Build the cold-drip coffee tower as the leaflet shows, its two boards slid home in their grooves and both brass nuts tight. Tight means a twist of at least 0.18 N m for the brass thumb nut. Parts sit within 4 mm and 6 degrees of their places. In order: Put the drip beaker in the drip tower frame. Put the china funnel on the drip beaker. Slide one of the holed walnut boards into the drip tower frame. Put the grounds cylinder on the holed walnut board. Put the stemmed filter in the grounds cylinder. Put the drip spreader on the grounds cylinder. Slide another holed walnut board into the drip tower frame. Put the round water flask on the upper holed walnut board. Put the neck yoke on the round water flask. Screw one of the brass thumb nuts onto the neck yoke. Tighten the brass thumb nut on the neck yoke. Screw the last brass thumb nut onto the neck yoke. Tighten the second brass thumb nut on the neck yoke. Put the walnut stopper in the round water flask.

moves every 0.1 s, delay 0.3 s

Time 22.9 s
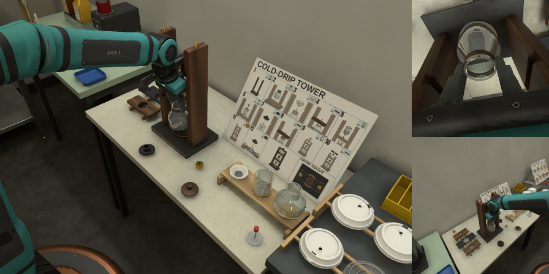C542 R478669474517597517432499574043

hold
R500504499
R501510499
R501512499
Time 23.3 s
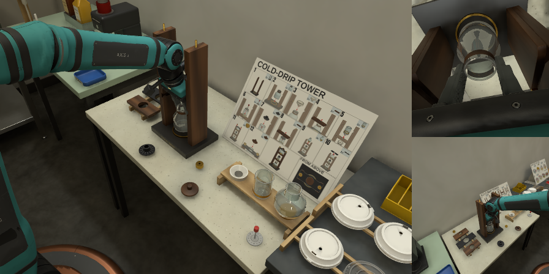C542 R481673477517597517432499574043

R501510499
R500505499
hold
hold
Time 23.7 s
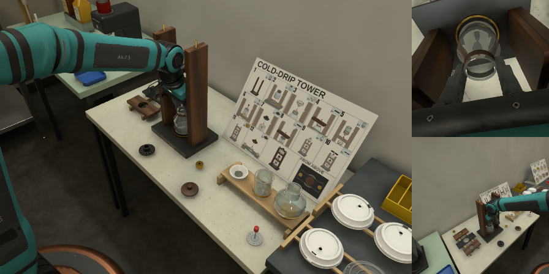C542 R481676477517597517432499574043

hold
R499499499500500500513
hold
hold
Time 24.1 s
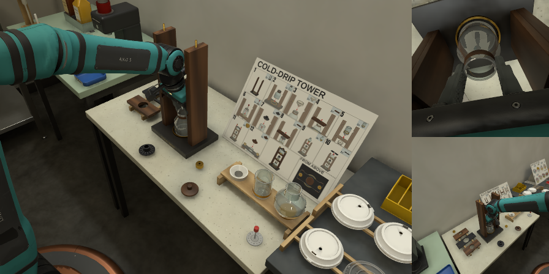C542 R481678477517597517432499574043

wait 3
R497489497
R493480494
R487479488
R481486483
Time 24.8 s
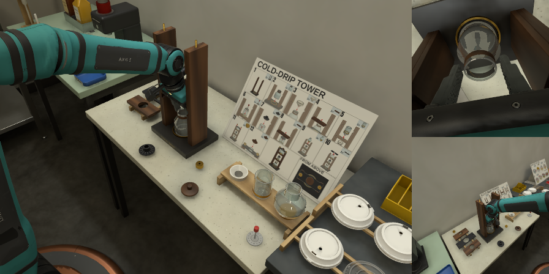C542 R481678476517597517432499574056

R477493479
R473497475500500499500
R469498468501502496500
R467499459501504493500
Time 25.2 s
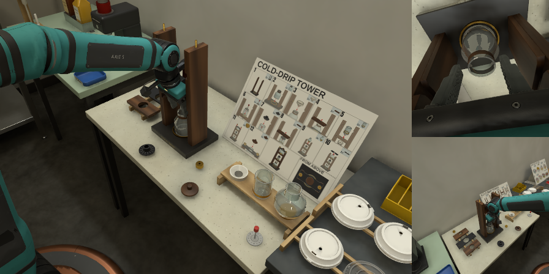C542 R478672473518597517432499574056

R475495451502506488500
R487491447503508484508
R506486448504510482500
R522484451504511481510
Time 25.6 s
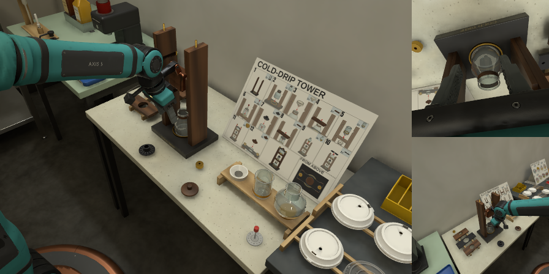C542 R468672462522596517434502575056

R538486455504512482500
R549489459504513483505
R556493463505514485500
R559499467506515487500
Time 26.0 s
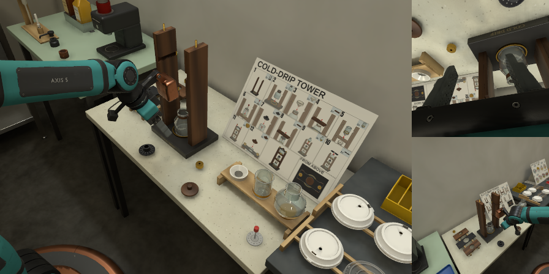C542 R468668444543589518444510582072

R559506470507516489500
R559513472508516490500
R558520475508516491500
R554525477509515492500
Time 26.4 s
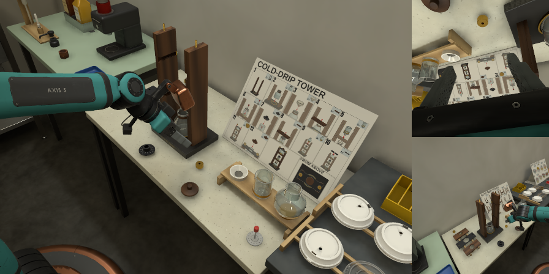C542 R486666431560578515460513591077

R546525481508513494500
R535522485507511495500
R521514490505507497500
R510506495
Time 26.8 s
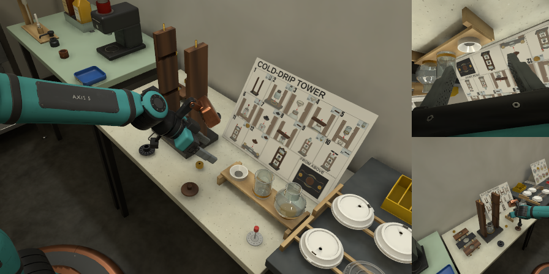C542 R506672423570570510479506598077

R503500498
hold
hold
hold
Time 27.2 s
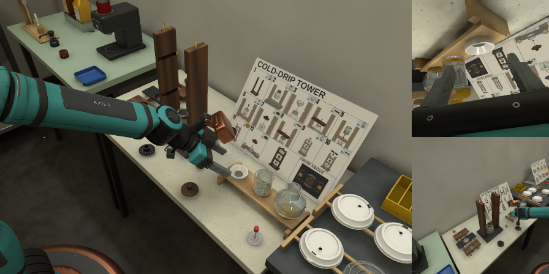C542 R516678419574567508489500599077

hold
R507507501
R516516502
R522523502
R523524502
R519519501
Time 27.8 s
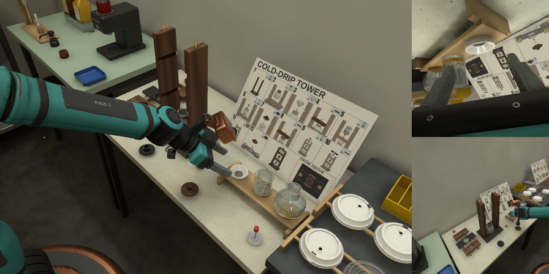C542 R517679419574567508489500599077

R514514501500500500500
R508507501
R503502500
hold
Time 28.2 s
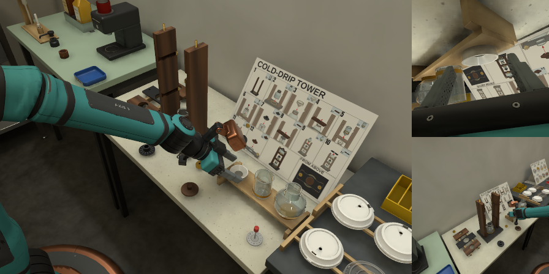C542 R525687420574567508489500599077

hold
R499499499500500500460
R499499499500500500460
R499499499500500500460
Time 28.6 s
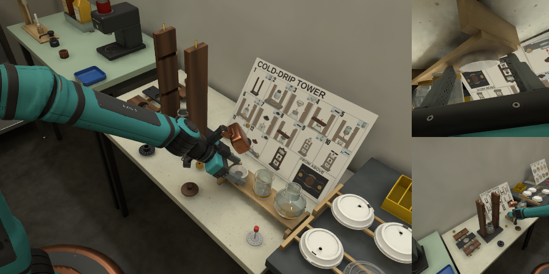C542 R527689420574567508489500599077

R499499500500500500490
R499499500500500500490
R499499500500500500490
hold
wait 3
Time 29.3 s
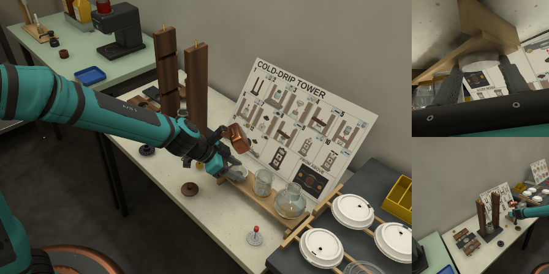C542 R527689420574567508489500599054

R499487500
R497475501
R490466505
R480465511500499500500
R467466518500498500500
R457466522500496500500
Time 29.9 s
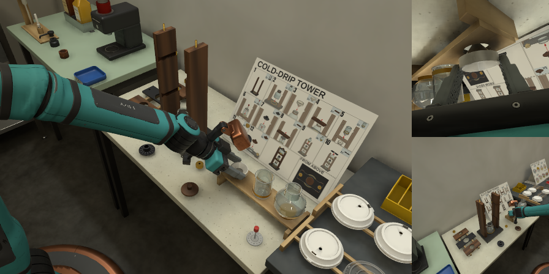C542 R526685420574567508489500599054

R449468524500494500500
R445471524500492500500
R443477524500489500500
R441481524500487500500
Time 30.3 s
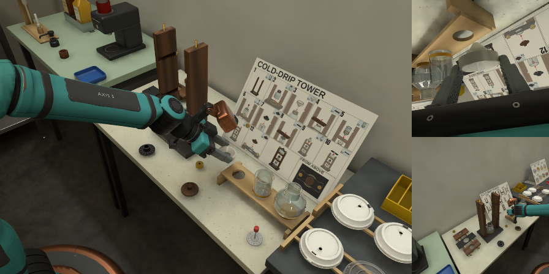C542 R515673427574567510486500599054

R439487525500484500500
R438492527501481501500
R440497529501479501500
R444499532501478501500
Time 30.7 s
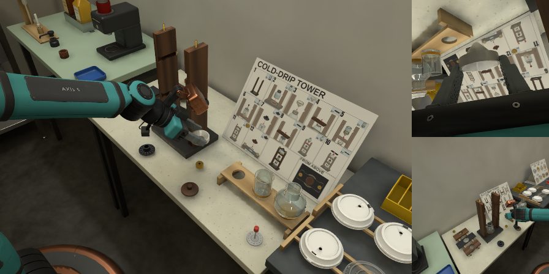C542 R495665435572567519474501596054

R455502537500478501500
R468504542500479501500
R488505549500482501500
R506503554501486500500
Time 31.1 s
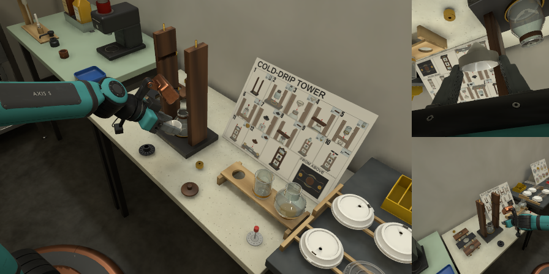C542 R474664445565567536451501587054

R522500553501491500500
R530498548501495500500
R532497539
R528497530
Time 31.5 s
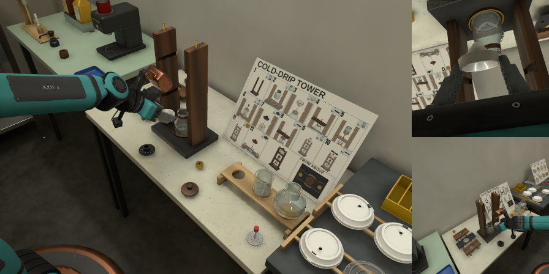C542 R470665462556567548435501576054

R518497517
R508497507
R502497501
hold
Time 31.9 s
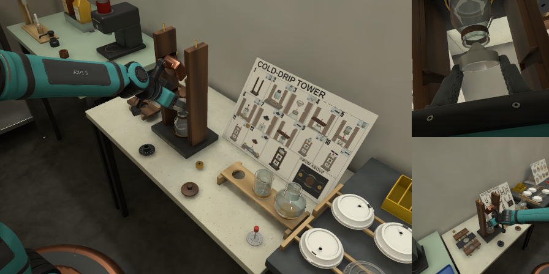C542 R481665476555567550432501574054

hold
hold
hold
R499505499
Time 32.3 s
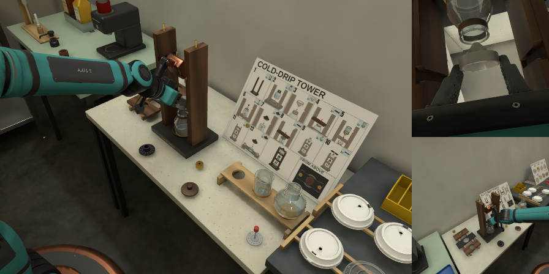C542 R482665477555567550432500574054

R499511499
R499515500
R499515500
R499513499
R499511499
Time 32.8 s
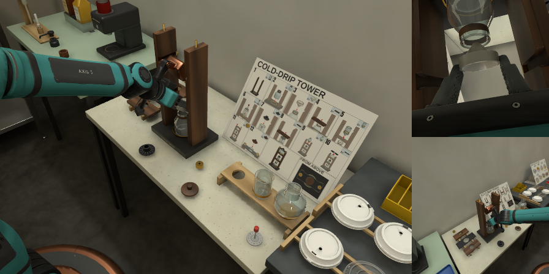C542 R482667477555567550432500574054

hold
hold
hold
R500499499
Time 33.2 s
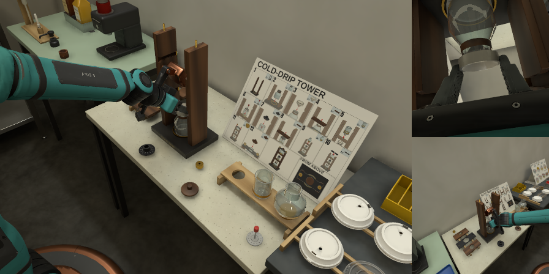C542 R482672477555567550432500574054

hold
hold
hold
R499499499500500500512
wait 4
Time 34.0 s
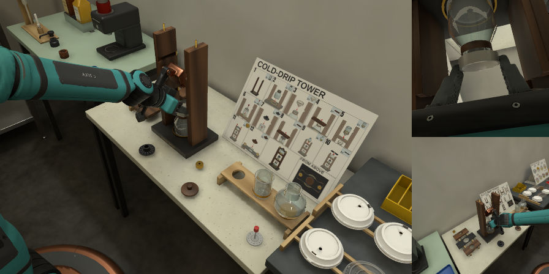C542 R482672477555567550432500574058

hold
R493490493
R485482486
R476481478499499499500
R471488475498497497500
R473496478496493494500
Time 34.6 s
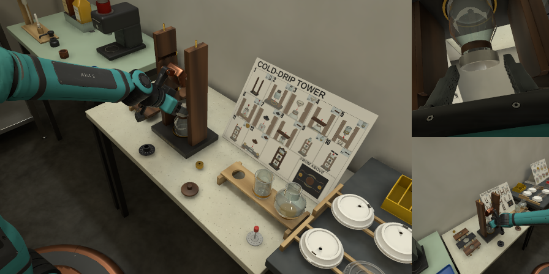C542 R481671476555567550432500574066

R477499484494490491497
R478501489492487490500
R477502493490485489500
R474503497490484489500
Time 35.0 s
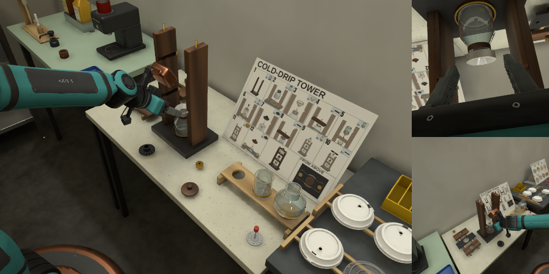C542 R472667468555566551429506570066

R472503501489484489500
R471505506489484489500
R470505509489484490479
R469506512489484490500
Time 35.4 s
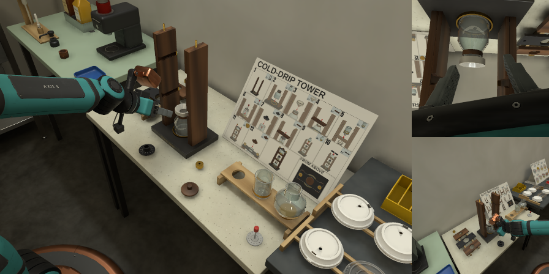C542 R463668466555564553420524554066

R469506515489485490493
R469507518488485489500
R470508520488485489494
R470509522488485489500
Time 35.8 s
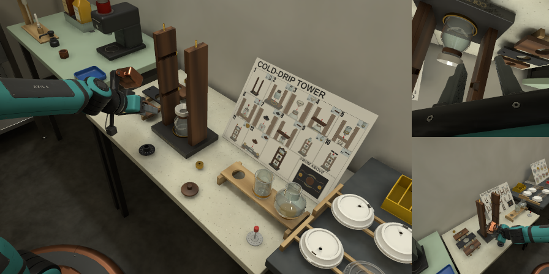C542 R453670469553564555415541534036

R471510524489485489497
R472510525489485488500
R473511526489485488500
R475511526488486488500
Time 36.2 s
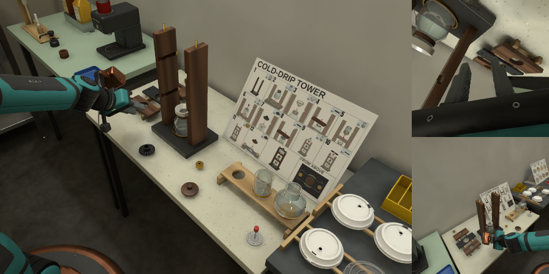C542 R442674477553565555418557511027

R477512527488486488500
R481513528488486488500
R485515528489486488497
R491517527488486488500
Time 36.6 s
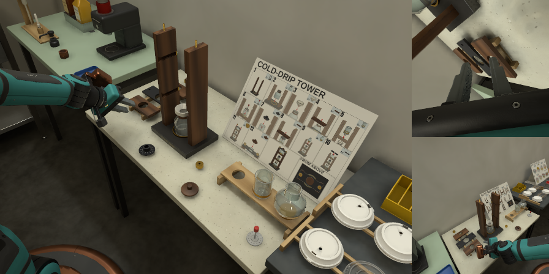C542 R433678486553565555428568489027

R496518526488486489500
R500517521489488491500
R503514516491491493500
R503507509495495496500
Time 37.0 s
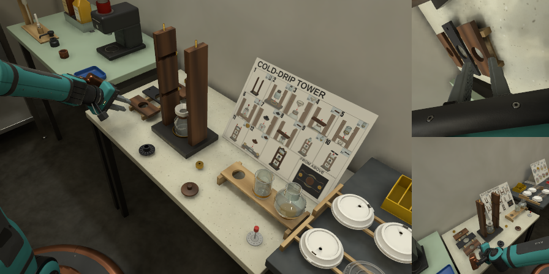C542 R428684496554565554443575467024

R502503504
hold
hold
hold
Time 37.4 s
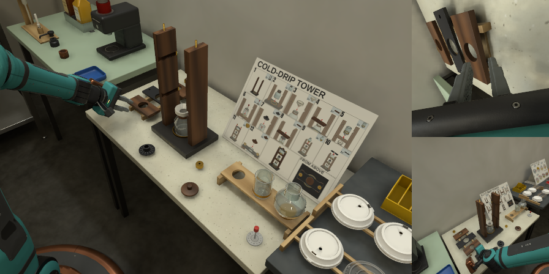C542 R428688502553566553453575454024

hold
R501498499
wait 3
R506506503500499499500
R512512508
R516518512
R516517513
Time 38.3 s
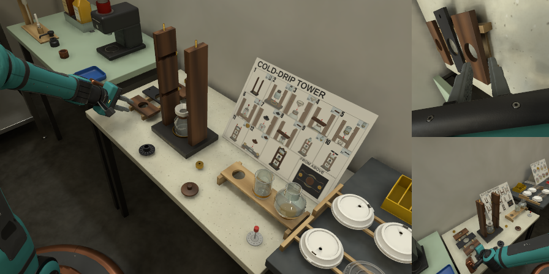C542 R429688502553566553453575454024

R512513510500500500500
R509509508
R505505504
hold
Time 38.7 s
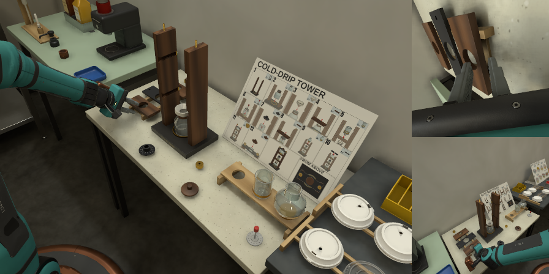C542 R433694506553566554454576453024

hold
hold
R500498499500500500494
hold
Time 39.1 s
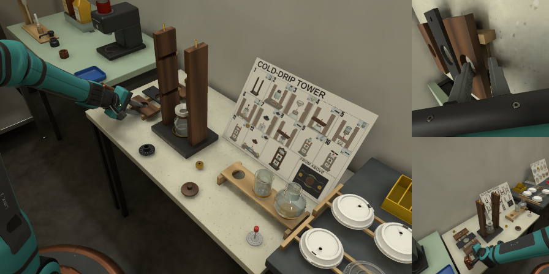C542 R436697508553566553454575453024

R500498499500500500494
hold
R501499499500500500495
hold
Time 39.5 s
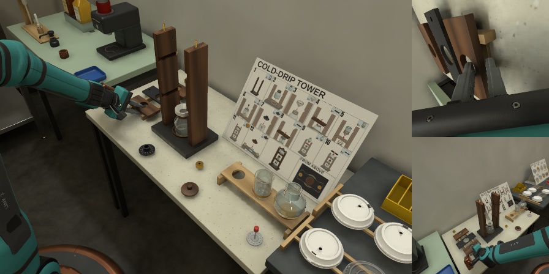C542 R436697508553566553454575453016

R500499499500500500495
R500499499500500500504
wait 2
R500487498
R499475494
R496465483501502500500
R494462470501504500500
R497462457500505500500
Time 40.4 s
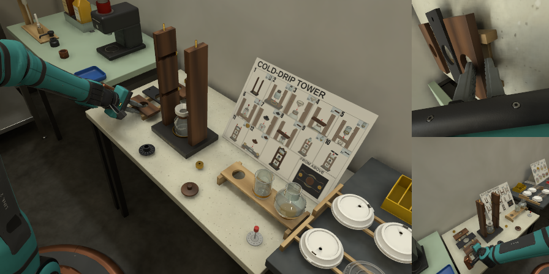C542 R436695508553566553454575453015

R502461449500505500500
R510464444500504500500
R517467442500503500500
R525471442500503500500
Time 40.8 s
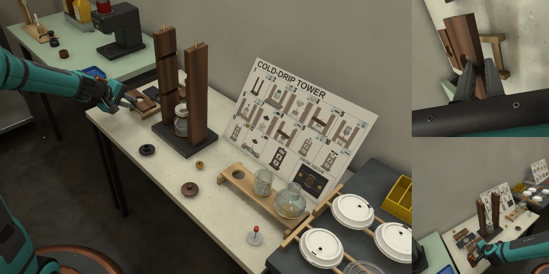C542 R434682497556565551452576455015

R529475443
R534478446499502500500
R537481449499502500500
R539484457
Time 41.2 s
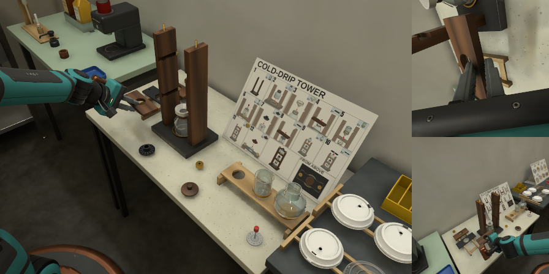C542 R441671477557565550451576457015

R537488469500502499500
R534493488500502499500
R528496504
R518498509
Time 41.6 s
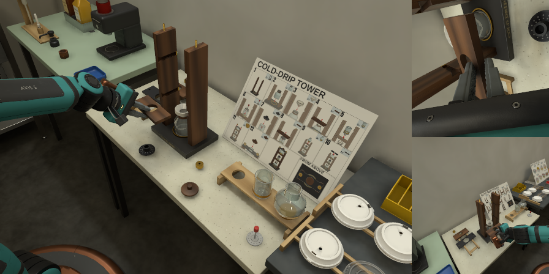C542 R454665460558566548449575458015

hold
R502498500
hold
hold
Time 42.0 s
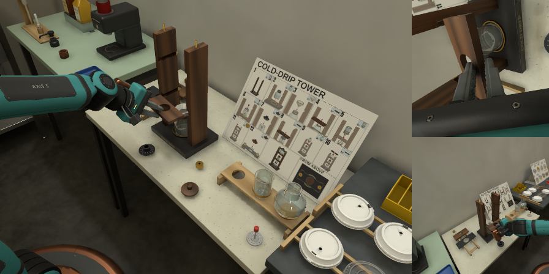C542 R463664461559566547449575458015

hold
hold
R499499500
hold
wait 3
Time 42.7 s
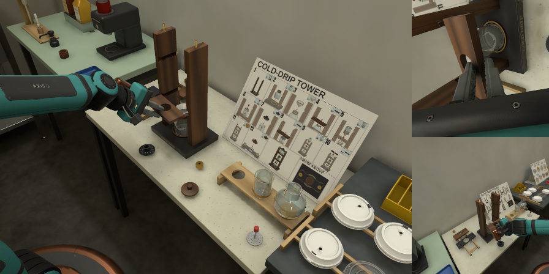C542 R464664461559566547449575458015

R500499501
R501500502
R502500503
R503499503
R503499504
R503499504
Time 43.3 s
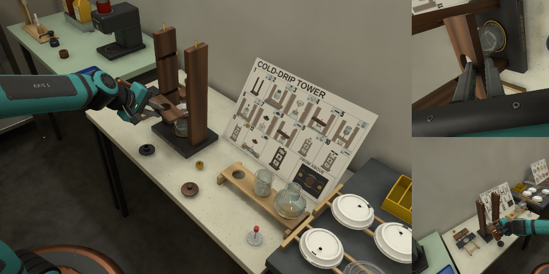C542 R464664461559566547449575458015

R503499504
R504498504
R505498504500499500500
R506498503500497500500
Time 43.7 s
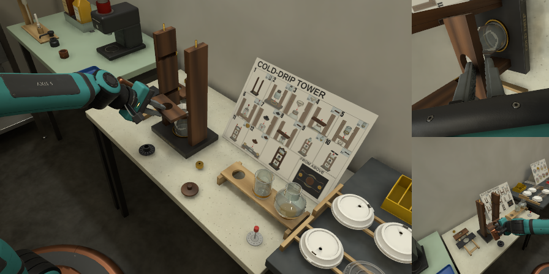C542 R465664463559566547449575458015

R506498503500496500500
R505498502500496500500
R505499502500497500500
R505499502500497500500
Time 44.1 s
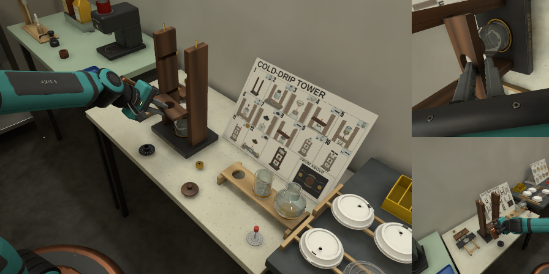C542 R467664464558566548450575457015

R505499503
R505499503
R505499504
R505499504
